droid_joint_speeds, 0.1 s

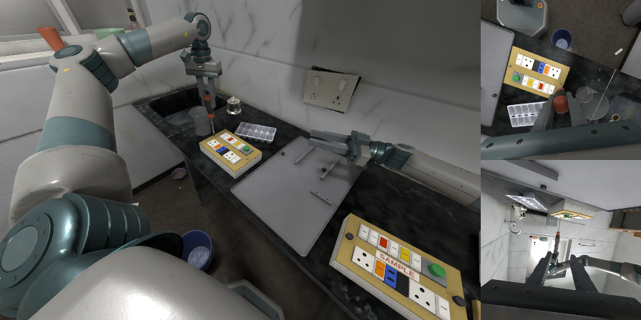R joints 82 27 -97 77 5 50 -107, 655 82 1036, -17 99 0, -99 -17 -1, 46. L joints 114 63 -101 84 -81 100 37, 602 522 1066, 1 0 -100, -28 96 0, 30. Torso joints 660. Base. Camera 123 46 1387, 59 39 -71, 55 -84 0

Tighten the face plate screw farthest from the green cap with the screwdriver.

[0.00, 0.00, 0.00, 0.00, 0.00, 0.00, 0.00, 0.64, -0.09, 0.02, 0.14, 0.01, -0.06, 0.03, -2.00, 0.85, 0.000, 0.000, 0.000, 0.00]
